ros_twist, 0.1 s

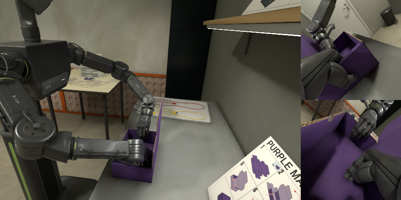R 561 -147 832, 2 10 -99, 16 98 10, 0, tips 12 52 97, 17 32 101, 4 34 100, -10 42 102, -23 44 92. L 528 14 852, -2 -21 -98, 11 97 -21, 3, tips 13 -33 103, 15 -49 105, 4 -49 104, -10 -50 101, -24 -50 92. Base. Camera 655 -718 1392, -10 91 -40, 99 12 3

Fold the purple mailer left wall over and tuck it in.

right_twist: {linear: {x: 0.000, y: 0.000, z: 0.000}, angular: {x: 0.00, y: 0.00, z: 0.00}}
right_gripper: {position: 0.000}
right_thumb: {thumb_x: -0.001, thumb_y: -0.015, thumb_z: 0.006}
right_index: {index_x: 0.002, index_y: 0.012, index_z: -0.001}
right_middle: {middle_x: 0.000, middle_y: 0.000, middle_z: 0.000}
right_ring: {ring_x: 0.000, ring_y: 0.000, ring_z: 0.000}
right_little: {little_x: 0.000, little_y: 0.000, little_z: 0.000}
left_twist: {linear: {x: -0.002, y: -0.004, z: 0.002}, angular: {x: 0.00, y: 0.00, z: 0.00}}
left_gripper: {position: 0.000}
left_thumb: {thumb_x: -0.011, thumb_y: 0.120, thumb_z: 0.065}
left_index: {index_x: -0.008, index_y: -0.075, index_z: 0.034}
left_middle: {middle_x: -0.001, middle_y: -0.040, middle_z: 0.021}
left_ring: {ring_x: 0.000, ring_y: 0.000, ring_z: 0.000}
left_little: {little_x: 0.000, little_y: 0.000, little_z: 0.000}
cmd_vel: {linear: {x: 0.000, y: 0.000}, angular: {z: 0.00}}
